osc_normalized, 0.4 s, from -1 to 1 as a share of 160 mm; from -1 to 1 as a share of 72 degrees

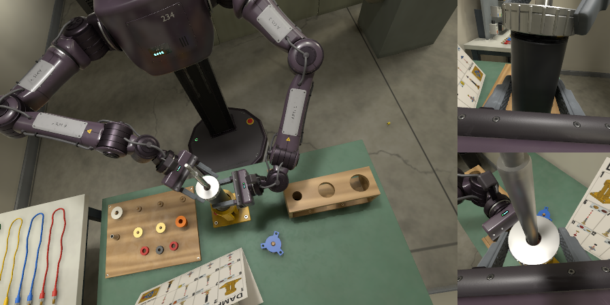R 546 -24 1021, 51 54 -67, 73 -68 0, 71. L 547 -25 929, -10 -99 -10, -100 10 -1, 60. Base. Camera 816 132 1745, -44 -8 -89, 25 95 -21

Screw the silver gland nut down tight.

[-0.005, 0.006, -0.004, 0.003, -0.003, -0.464, -0.10, 0.002, 0.003, -0.001, 0.000, 0.000, 0.000, 0.09, 0.000, 0.000, 0.000]
